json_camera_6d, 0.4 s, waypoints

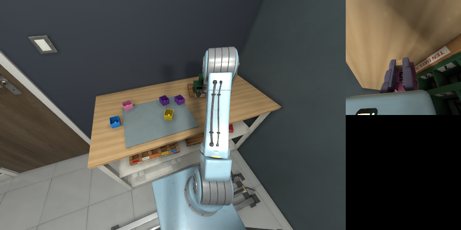R 243 -125 841, 12 62 77, -76 -44 47, 14. Base. Camera 626, 0 -66 -75
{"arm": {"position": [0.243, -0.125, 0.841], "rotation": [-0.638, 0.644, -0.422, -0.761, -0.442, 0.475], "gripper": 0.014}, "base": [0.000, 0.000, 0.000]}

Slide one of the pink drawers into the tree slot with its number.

{"arm": {"position": [0.330, -0.116, 0.839], "rotation": [-0.249, 0.802, -0.543, -0.964, -0.154, 0.215], "gripper": 0.000}, "base": [0.000, 0.000, 0.000]}
